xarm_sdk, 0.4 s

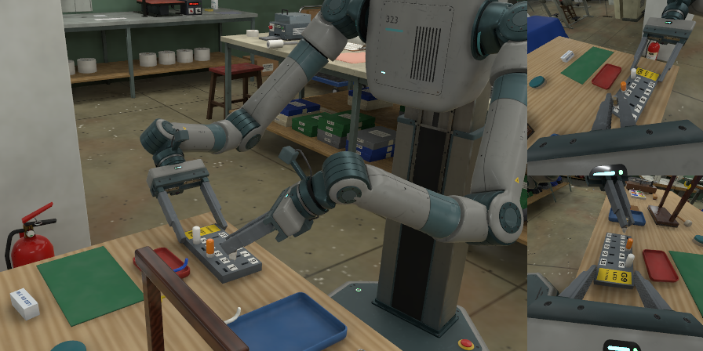R 677 -140 23, 18 80 -57, 98 -22 0, 87. L 725 7 71, 36 -69 -63, -89 -46 0, 14. Camera 1306 641 573, -67 -64 -39, -70 72 2
right.set_servo_cartesian([677.0, -140.1, 22.6, 179.9, -55.2, 77.4])
right.set_gripper_position(578)
left.set_servo_cartesian([725.3, 6.7, 71.4, 180.0, -51.2, -62.7])
left.set_gripper_position(95)

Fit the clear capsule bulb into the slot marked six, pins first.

right.set_servo_cartesian([677.1, -140.2, 22.5, 180.0, -55.2, 77.3])
right.set_gripper_position(514)
left.set_servo_cartesian([714.7, 8.9, 73.4, 180.1, -51.5, -42.0])
left.set_gripper_position(64)
